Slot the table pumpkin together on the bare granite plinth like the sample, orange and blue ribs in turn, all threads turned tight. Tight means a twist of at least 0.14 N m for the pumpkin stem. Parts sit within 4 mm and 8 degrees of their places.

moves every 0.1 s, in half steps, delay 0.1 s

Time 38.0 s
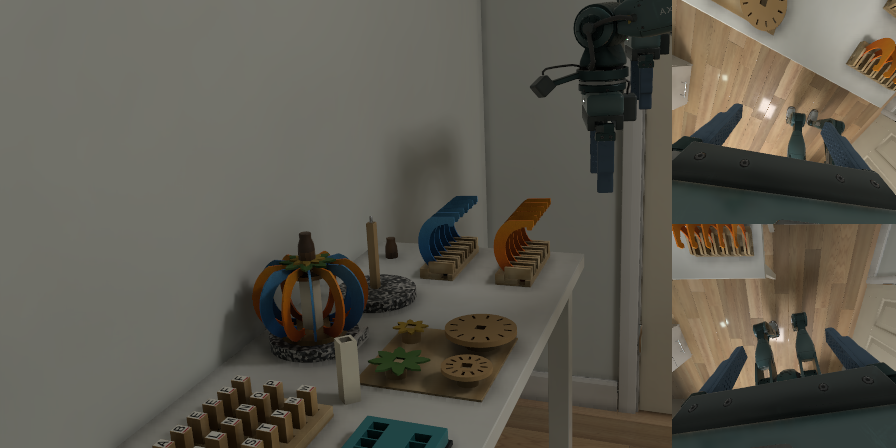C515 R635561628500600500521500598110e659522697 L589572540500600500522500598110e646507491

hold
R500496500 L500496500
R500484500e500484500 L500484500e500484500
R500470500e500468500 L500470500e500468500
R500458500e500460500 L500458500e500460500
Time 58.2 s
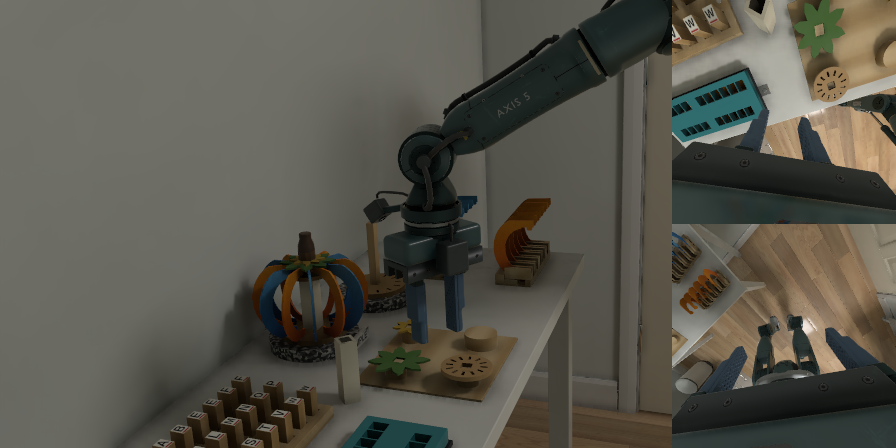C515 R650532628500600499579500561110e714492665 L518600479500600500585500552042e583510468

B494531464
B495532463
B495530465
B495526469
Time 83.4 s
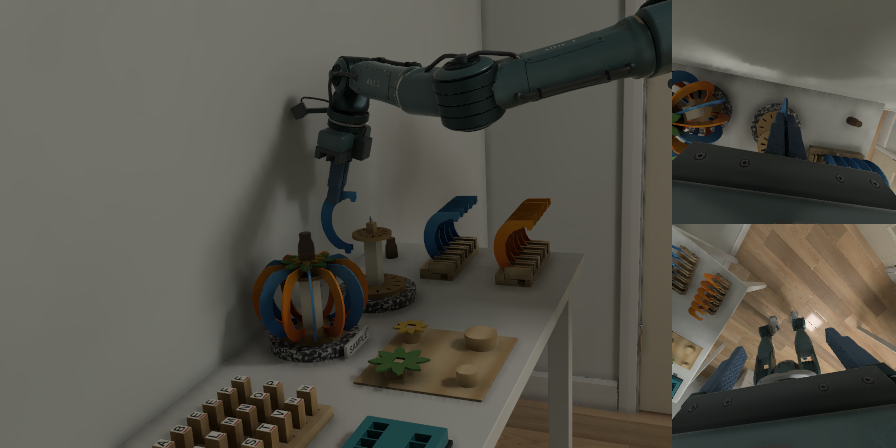C515 R649532619500600499589500546110e718492645 L491590591477597511545500589002e540537519

L505540497
L503520501
hold
hold
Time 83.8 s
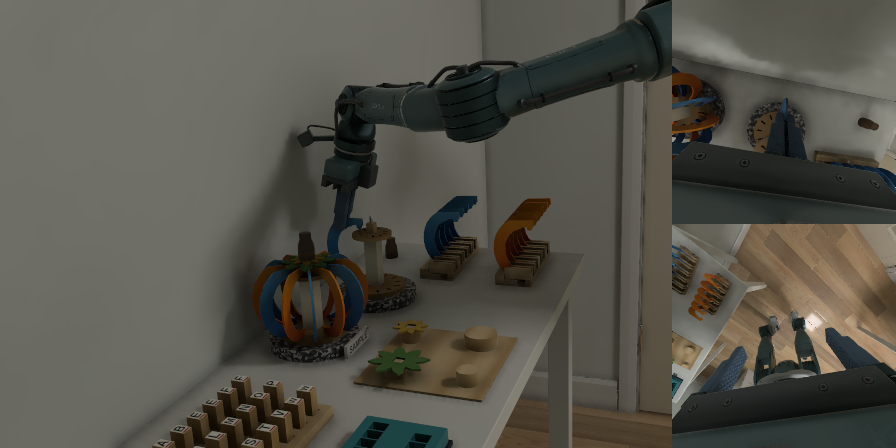C515 R649532619500600500589500547110e718492645 L492597591477597511545500589002e541539519

hold
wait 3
L499506498502500499500
L500512500
L500514500
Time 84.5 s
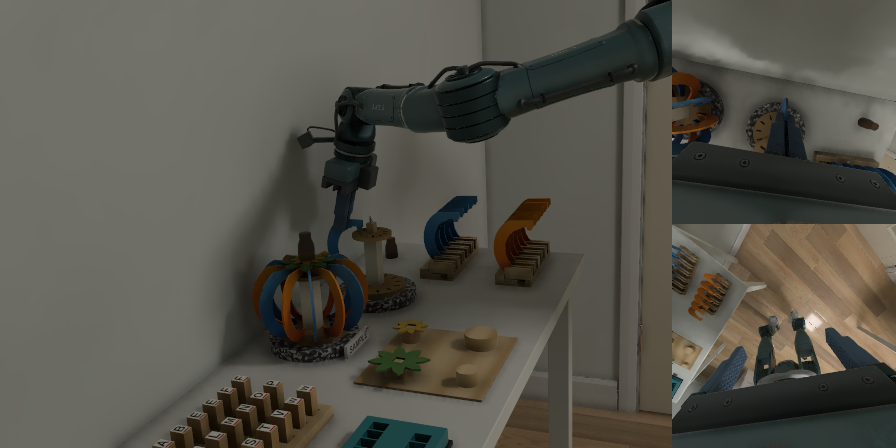C515 R649532619500600500589500547110e718492645 L492598591477597512545499589002e541539519

L501514502
L500516500
hold
L500516500
hold
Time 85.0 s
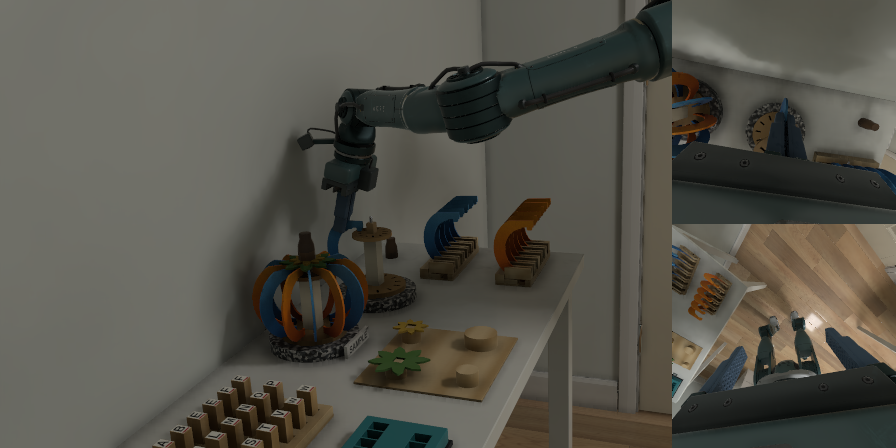C515 R649532619500600500589500547110e718492645 L492598591477597512545499589002e541540519

hold
L500510500
L500504500
L500500500
L500494500
hold
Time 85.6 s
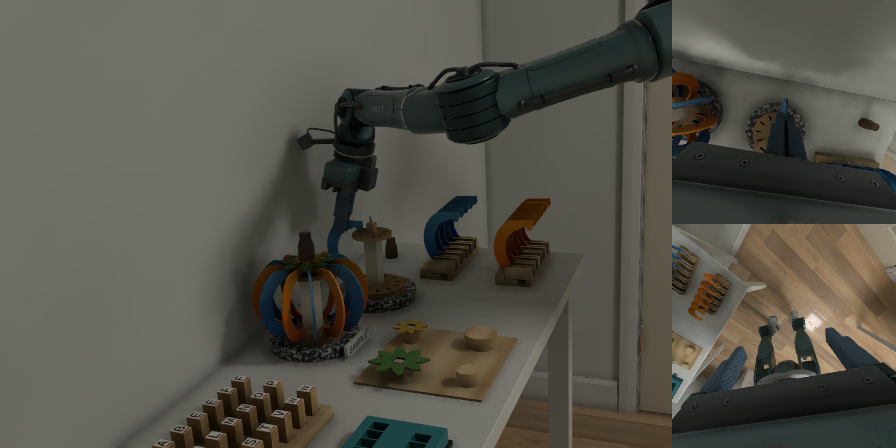C515 R649532619500600499589500546110e718492645 L492598591477597512545499589002e541539519

L500496500
hold
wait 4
L500506500
L500512500502500499500
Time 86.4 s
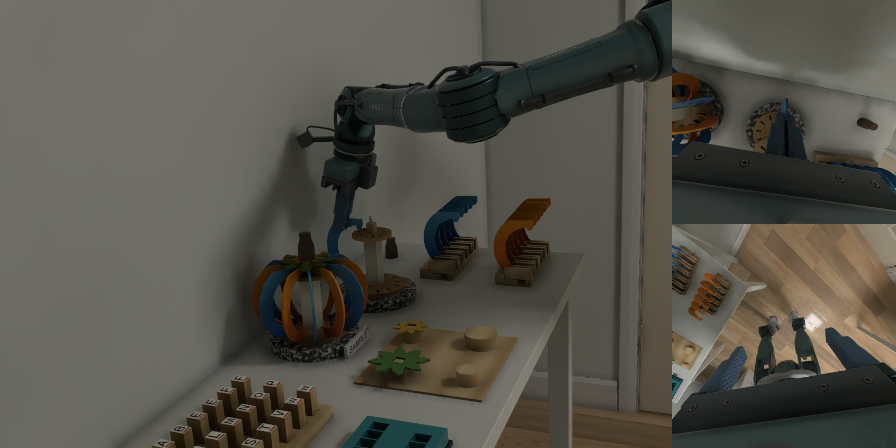C515 R649532619500600500589500547110e718492645 L492598591477597512545499589002e541539519

L500514500
L500512500
L500508500
hold
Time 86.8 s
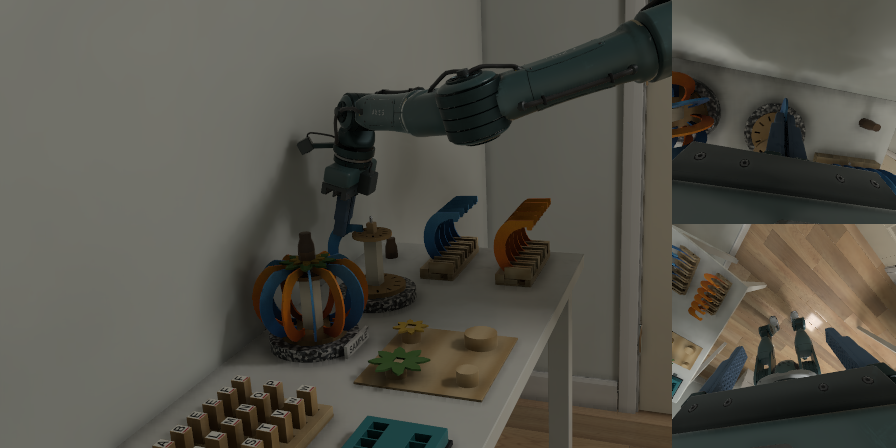C515 R649532619500600500589500547110e718492645 L492600591478597513545498589002e541540519

L500502500
hold
hold
L500502500500500500511
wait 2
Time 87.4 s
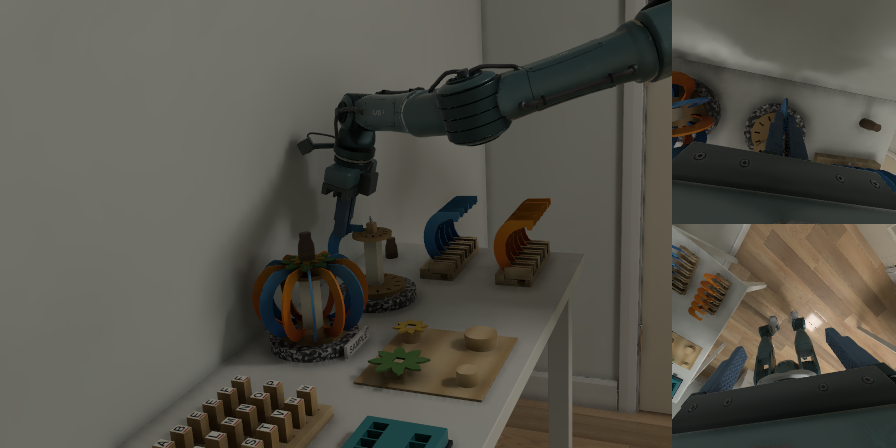C515 R649532619500600500589500547110e718492645 L492600591478597513545499589013e541540519

hold
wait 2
L503468501
L512438500
L541438499
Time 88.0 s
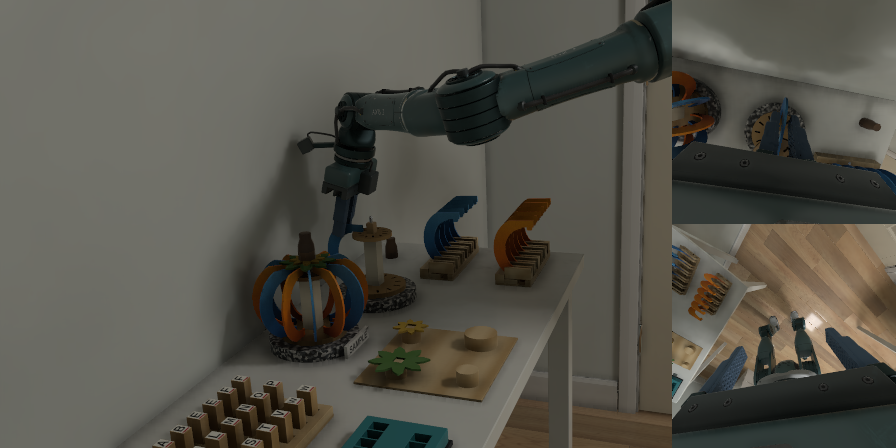C515 R648532619500600499589500547110e718492645 L492595591478597513545498589013e540538518

L573460499
L593484497499498498500
L600502498
L602510497498498497500e500492484
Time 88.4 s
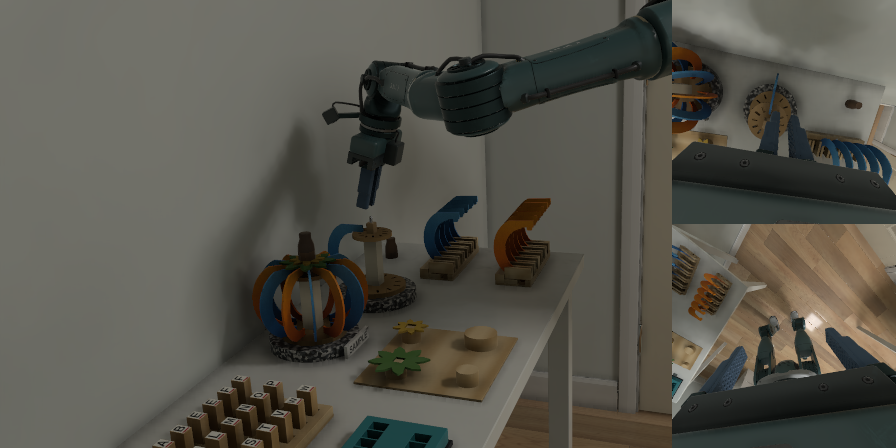C515 R649532619500600499589500547110e718492645 L509588591477597513544499590013e540536511

L605510498e500496493
L605508498
L605510498498498497500
L603510499
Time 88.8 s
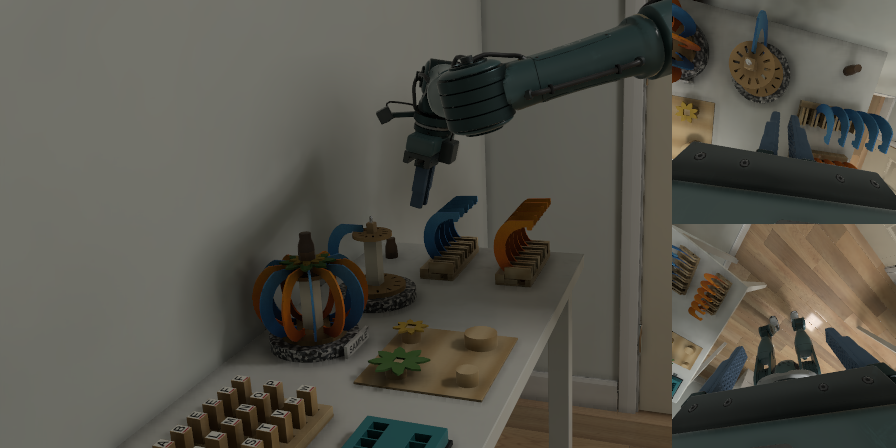C515 R649532619500600500589500547110e718492645 L532590591478597512543499590013e541537510

L603508499
L605508498498500497500
L597510497498498497500
L577518497
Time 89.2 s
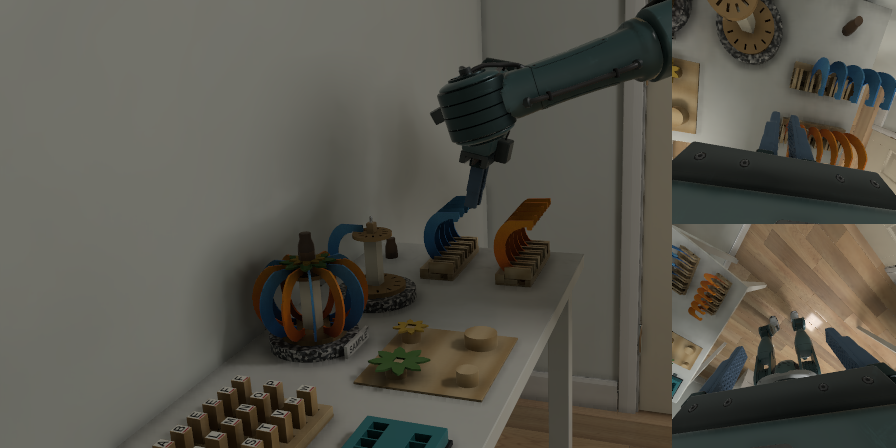C515 R649532619500600500589500547110e718492645 L555592591480597510542499591013e541542516

L553524500
L526518501499500498500
L507506500
hold
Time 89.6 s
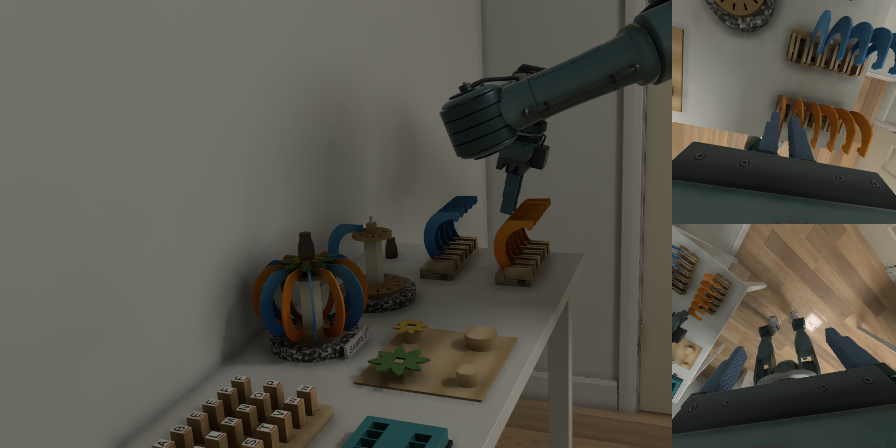C515 R649532619500600500589500547110e718492645 L564596591480598510542500591013e542545518

hold
hold
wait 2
L500518500
L500536500
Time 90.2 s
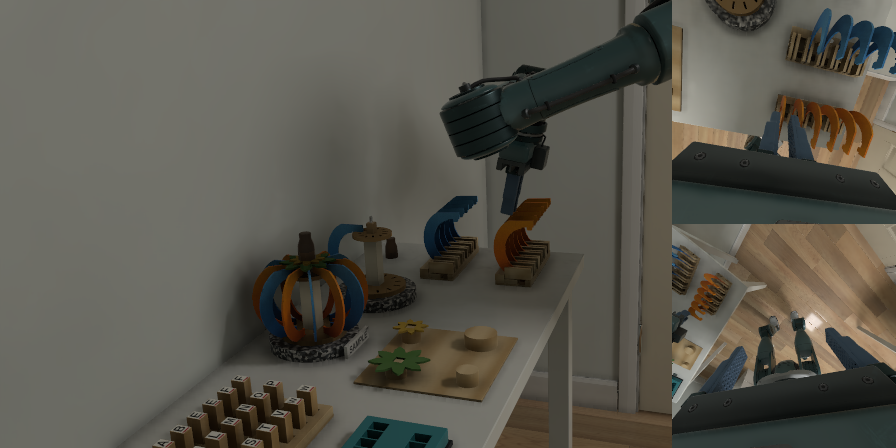C515 R649532619500600500589500547110e718492645 L564598591481598510542499591013e543545518

L500540500
L500534500e502504499
L500520500
hold
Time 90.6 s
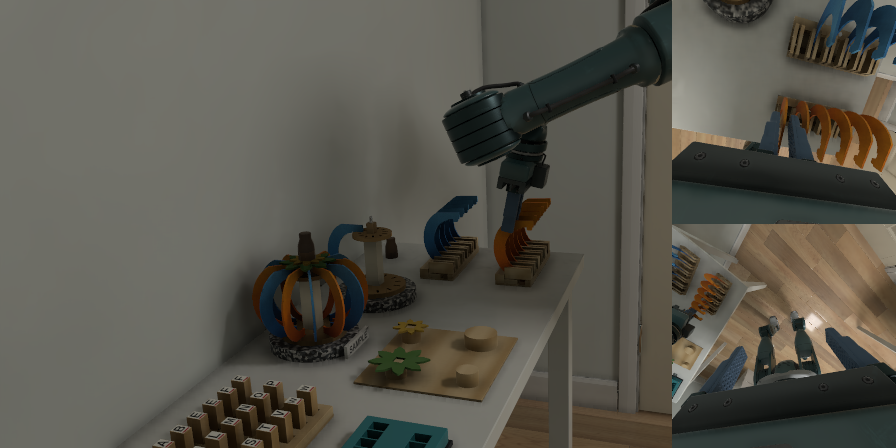C515 R649532619500600500589500547110e718492645 L564605591481598509542500591013e543547518

hold
L500500500500500500487
hold
hold
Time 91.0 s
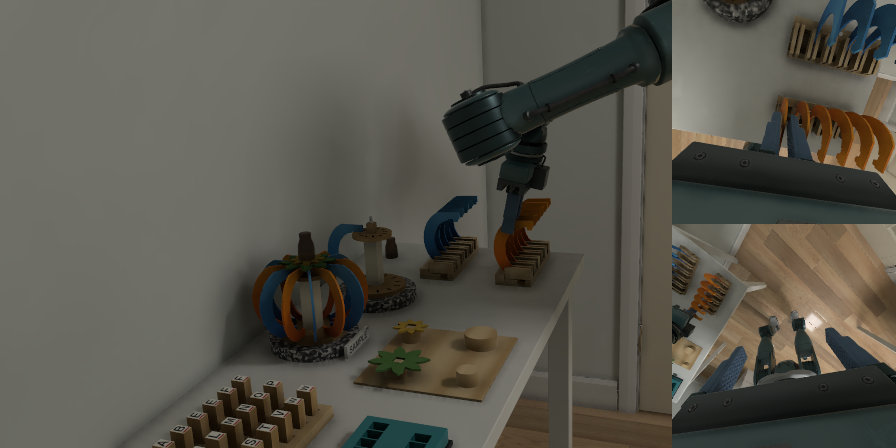C515 R649532619500600500589500547110e718492645 L564605591481598509542500591003e543547518

hold
hold
hold
L497466499
L489436502500502500500
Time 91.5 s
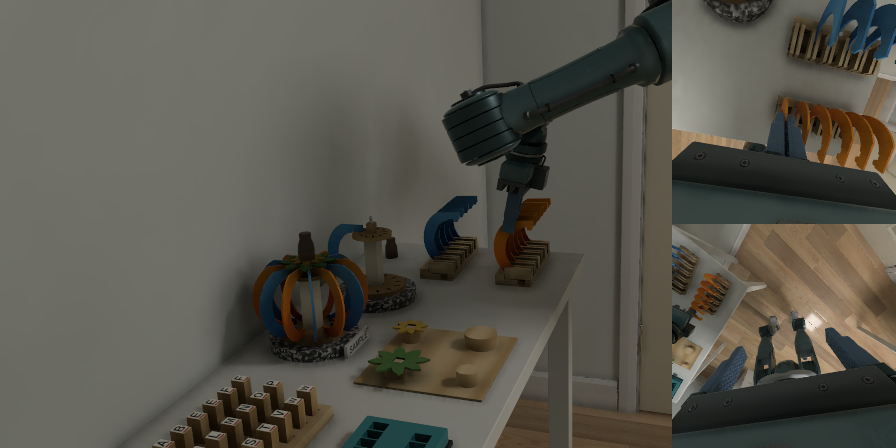C515 R649532619500600499589500546110e718492645 L564602591480598510542499591002e543546518

L457438506500510500500
L425452511501518502500
L407460512501522502500
L404462514501522502500
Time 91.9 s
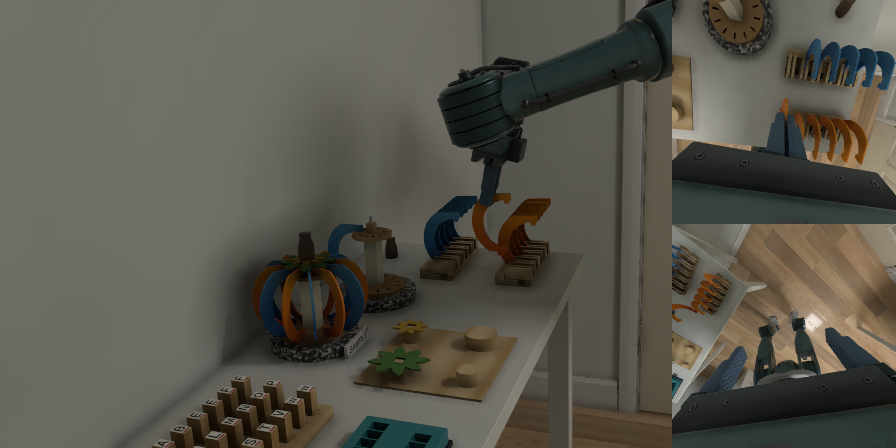C515 R649532619500600500589500547110e718492645 L550590593481597512552499585002e541539514

L404462514502522503500
L406464513502522503500
L406464513501522502500
L406462513501522502500
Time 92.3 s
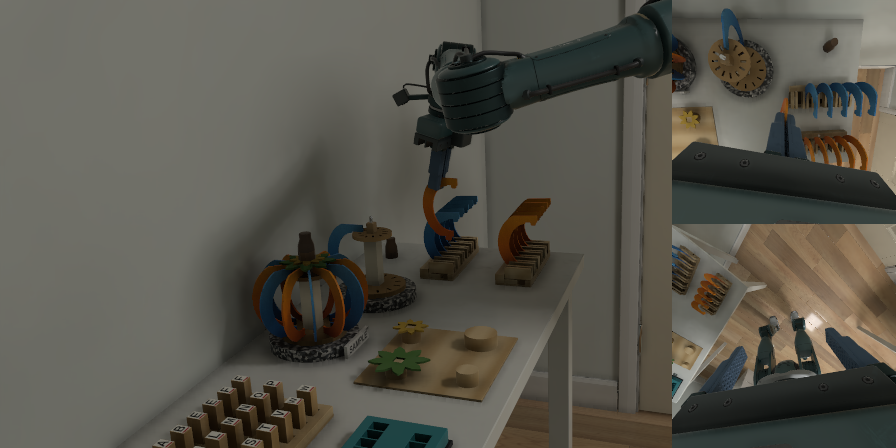C515 R649532619500600500589500547110e718492645 L529582595483597516566499575002e540534511

L406462513502522503500
L408464513502522503500
L408464513501522502500
L410464512501520502500
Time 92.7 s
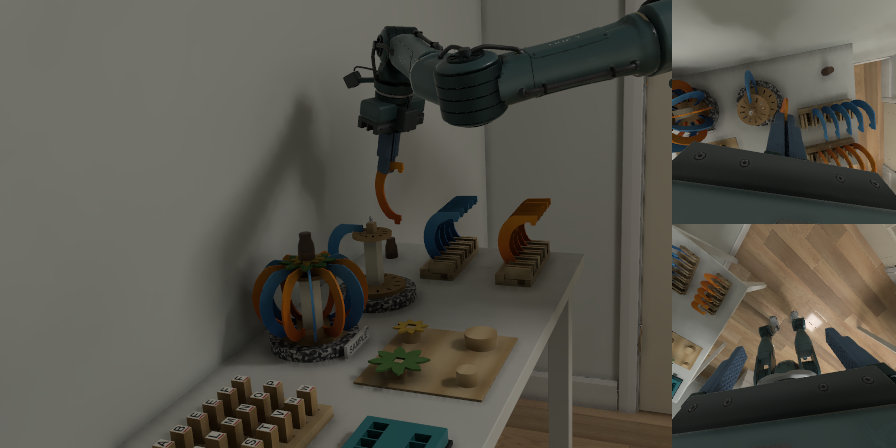C515 R649532619500600500589500547110e718492645 L508573597485597520578499563002e539533516

L424470512501518502500
L442476508501514502500
L470488504
L491496501499502503500
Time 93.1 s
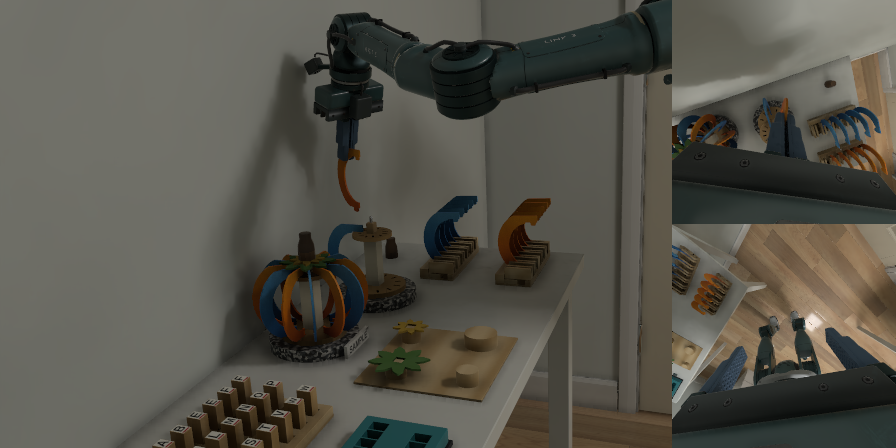C515 R649532619500600500589500547110e718492645 L495568598487597522583498555002e539531523

hold
hold
L500528500
L500556500e501510490
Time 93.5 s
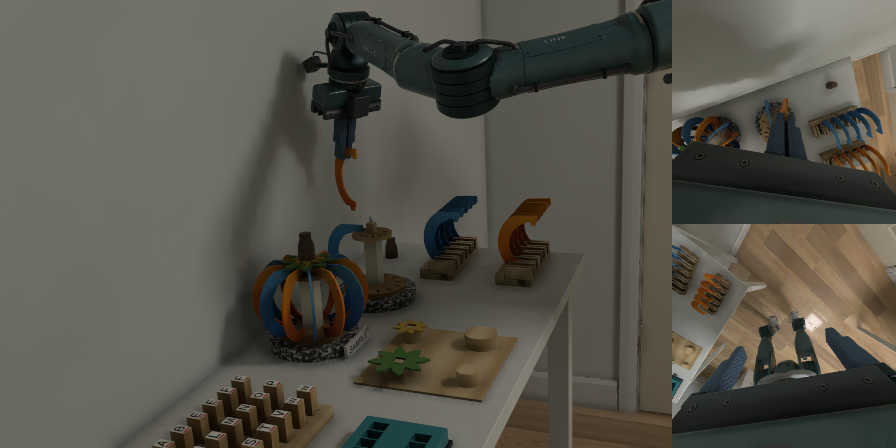C515 R649532619500600500589500547110e718492645 L495570598486597522584499555002e539532523

L502574499
L502580496
L507582492
L507576489502500499500
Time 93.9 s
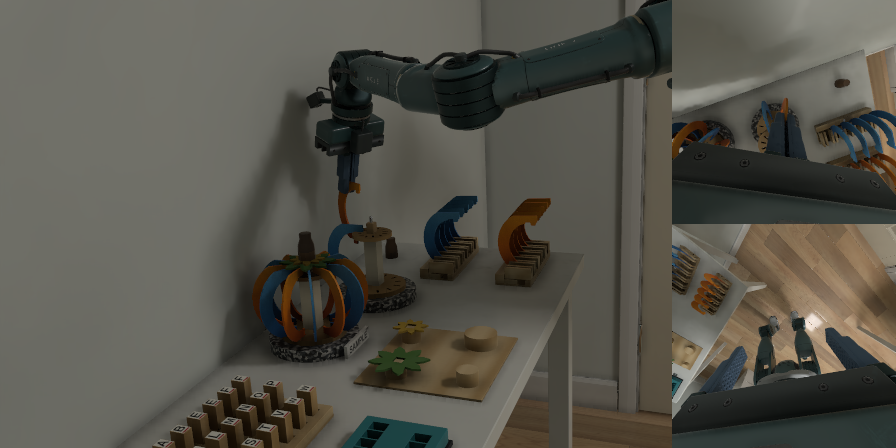C515 R649532619500600499589500547110e718492645 L496587598487597522584499555002e540537520

L507560492
L504542495
L502522499
hold
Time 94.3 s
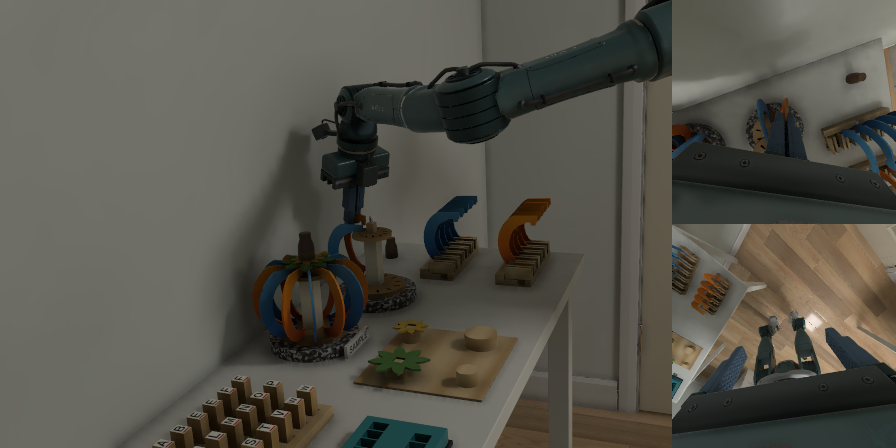C515 R649532619500600500589500547110e718492645 L497597597487596523584499555002e541540519

hold
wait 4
L500506500
L500512500
L502514499
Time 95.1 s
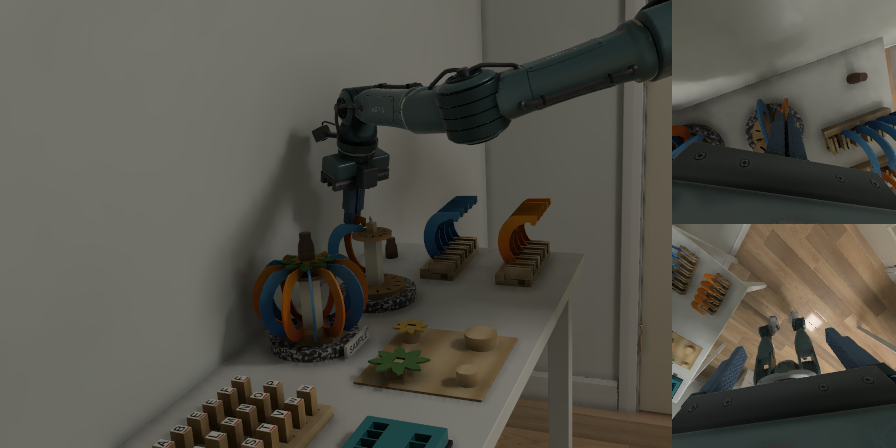C515 R649532619500600500589500547110e718492645 L497598597487596523584498555002e541540519

L502514499
hold
hold
hold
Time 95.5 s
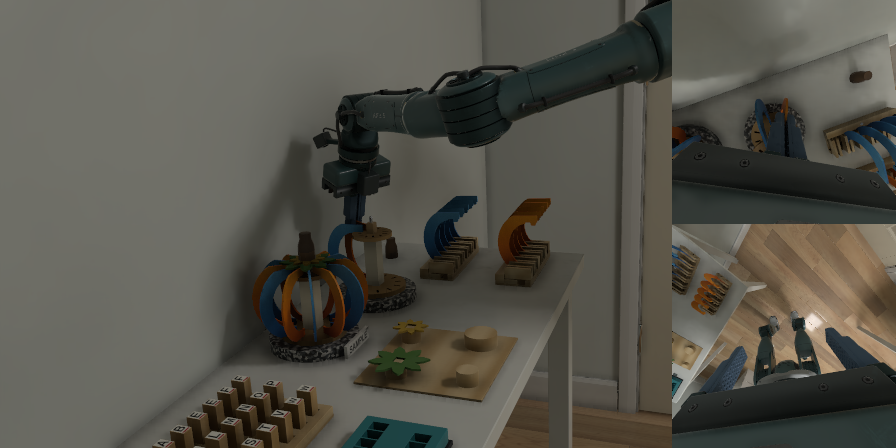C515 R649532619500600500589500547110e718492645 L497600597487596523584499555002e541541519

L500502500499500498511
hold
hold
hold
hold
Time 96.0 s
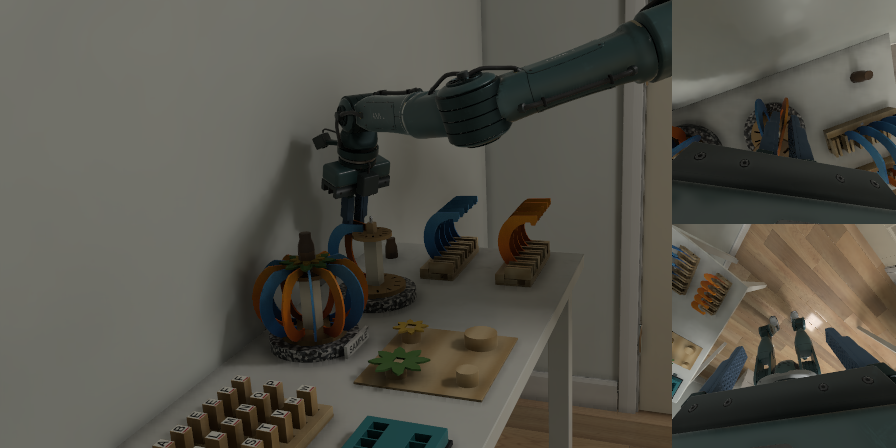C515 R649532619500600500589500547110e718492645 L497600597487597522584498555013e541541520

hold
L500470500
L504442502500498500500
L524434509498488501500
L548446519498480501500
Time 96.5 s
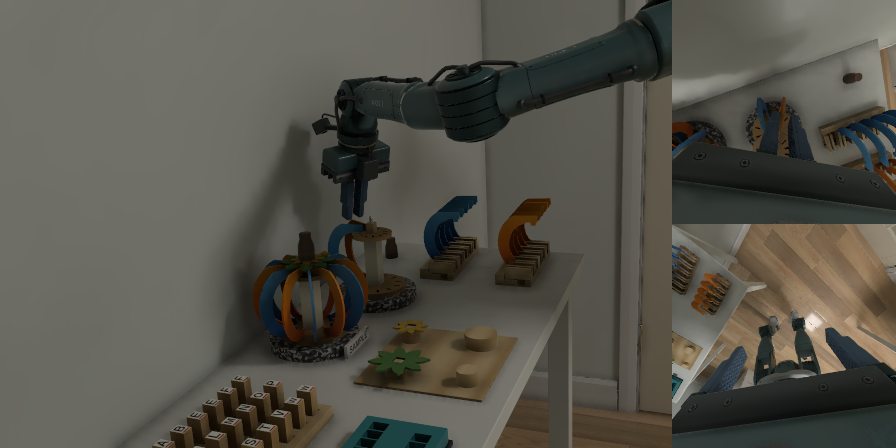C515 R649532619500600500589500547110e718492645 L499591597486597521581499558013e540538519

L566476527497472499500
L578508531499468498500e502504515
L583524533499466498500
L582524531498466497500
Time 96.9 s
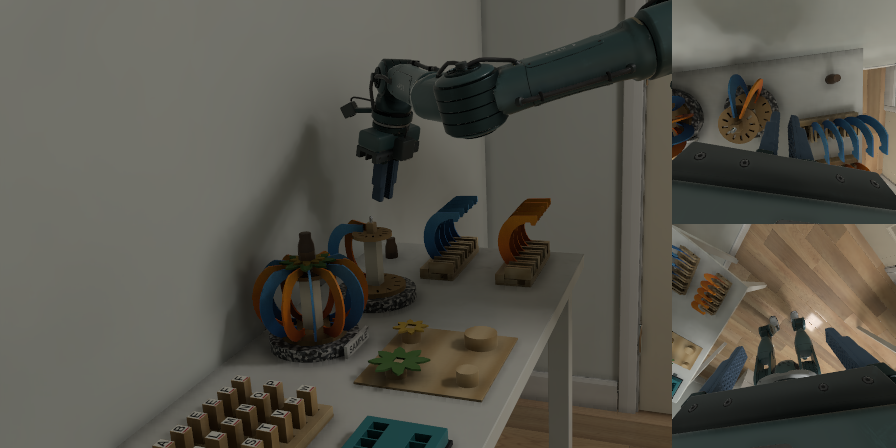C515 R649532619500600500589500547110e718492645 L515590604482597517566499575013e541539522

L584526530498466497500
L579526529499468498500
L567522524499472498500
L549514518499480498500
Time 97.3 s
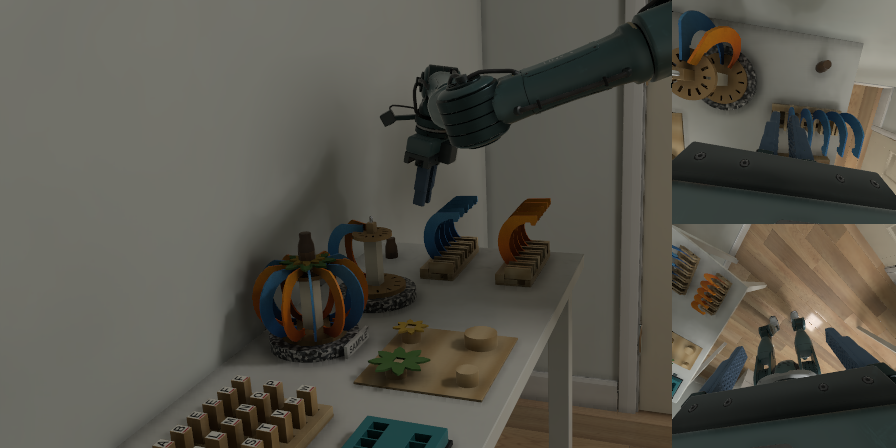C515 R649532619500600500589500547110e718492645 L532595611480597511546499589013e543544530

L527506510499490498500
hold
hold
hold
hold
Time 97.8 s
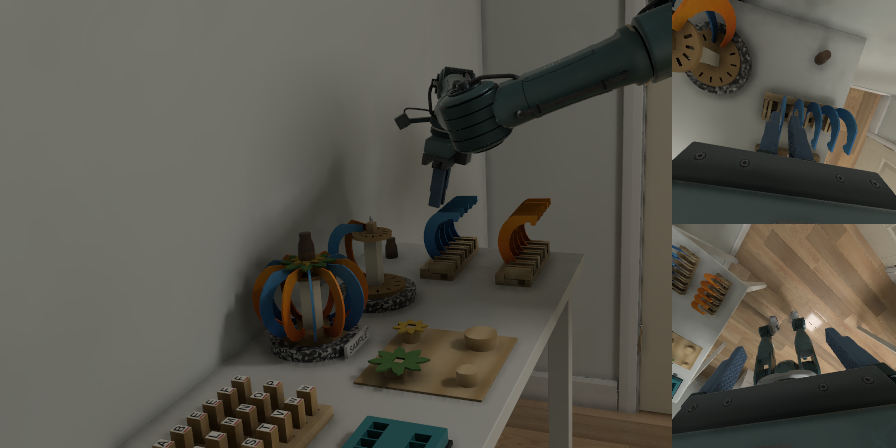C515 R649532619500600500589500547110e718492645 L535596612481598510542499591013e544545532

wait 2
L500518500
L500536500
L500540500
L500534500
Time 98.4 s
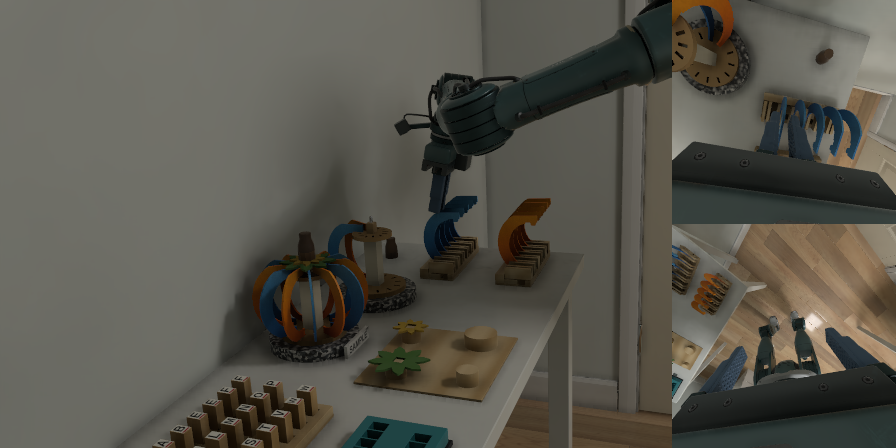C515 R649532619500600500589500547110e718492645 L535601612481598510542499591013e545547532

L500518500
hold
L500500500
L500500500500500500487
hold
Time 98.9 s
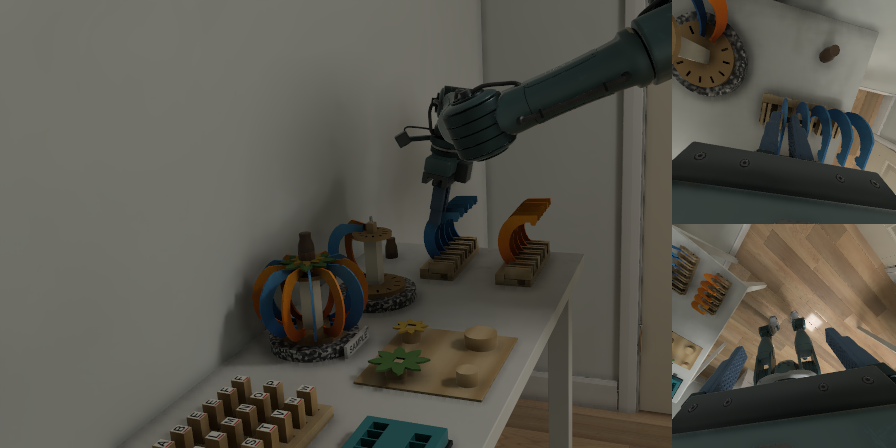C515 R649532619500600500589500546110e718492645 L535604612481598510542499591013e545548532

hold
hold
hold
hold
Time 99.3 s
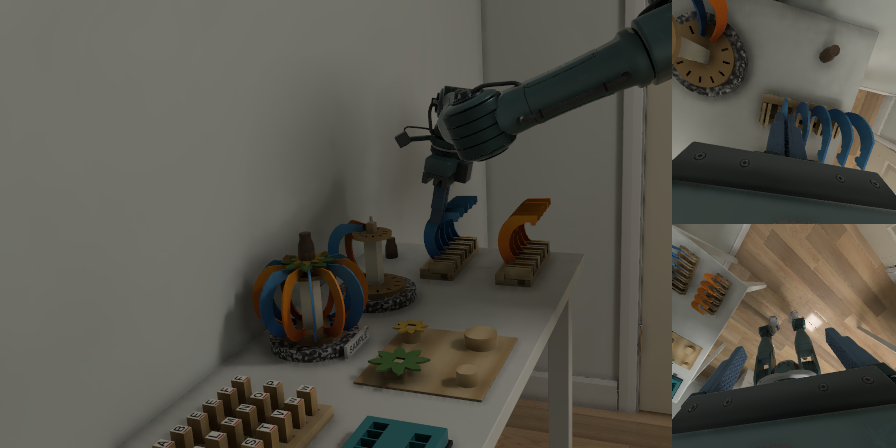C515 R649532619500600500589500547110e718492645 L535604612481598510542499591002e545548532

L500470500
L495438499500506500500
L472430491500526500500
L447436484501548502500
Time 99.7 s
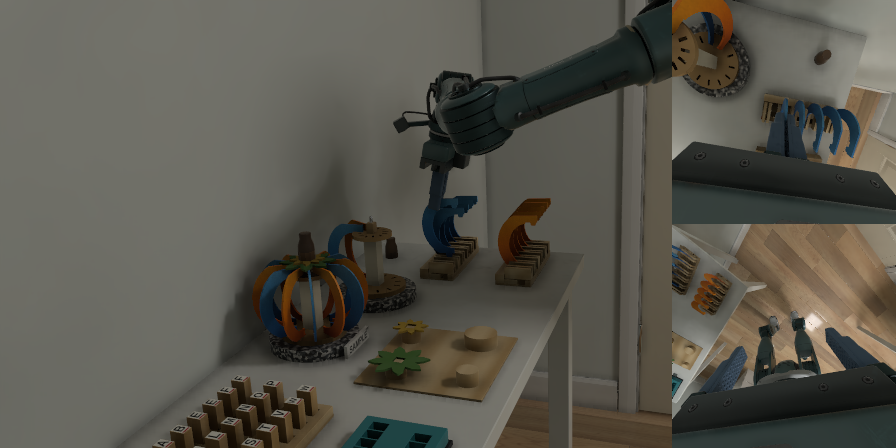C515 R649532619500600499589500547110e718492645 L533594611481598511550499587002e543544530

L436442481501560502500
L436444481501562502500
L436444481504562502500e488464468
L435446480504562502500
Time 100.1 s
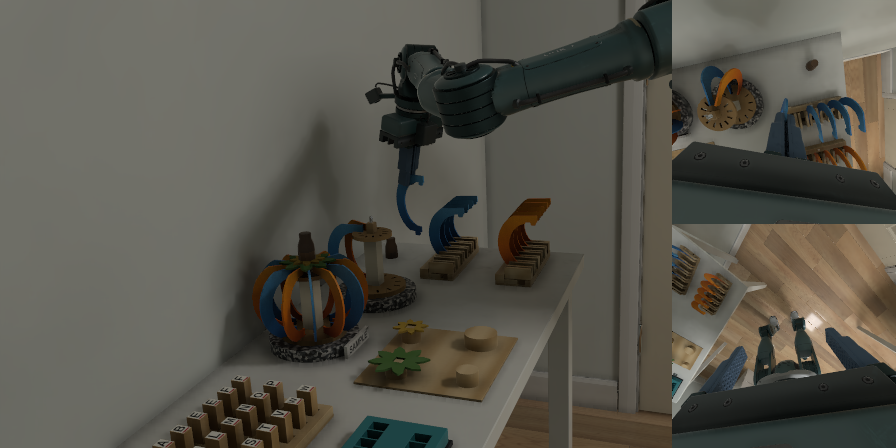C515 R649532619500600499589500547110e718492645 L519581607488597521584499555002e540536523

L435446480503562501500
L441450481503560501500
L452458484501550502500
L465470488501536502500
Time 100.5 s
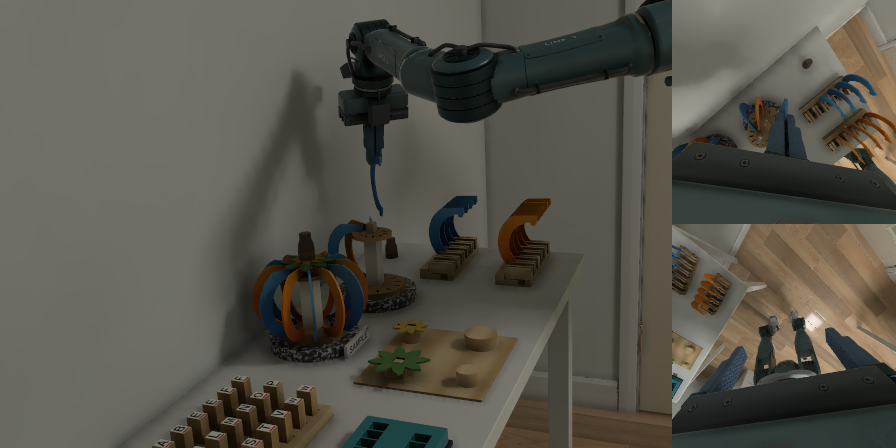C515 R649532619500600500589500547110e718492645 L506570602498597526599499515002e539532522

L483484494501520502500
L495496499
hold
hold
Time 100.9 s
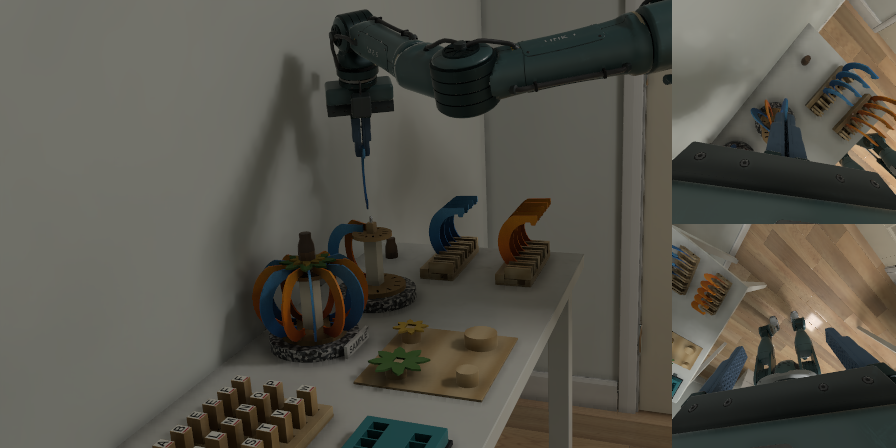C515 R649532619500600500589500547110e718492645 L504568601499596527600499506002e539531522

hold
L500526500
L500554500
L499574498
L500582496
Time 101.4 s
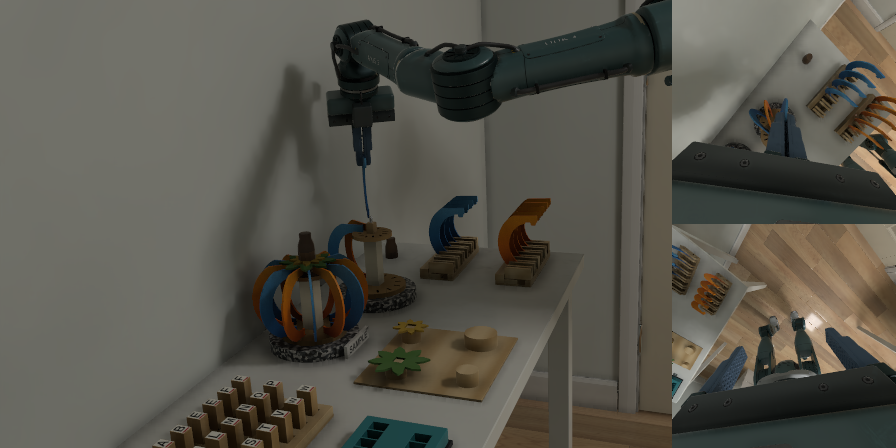C515 R649532619500600500589500547110e718492645 L504576602499596526600499506002e540534521

L501584490
L502576487
L501558490
L500540493499500498500
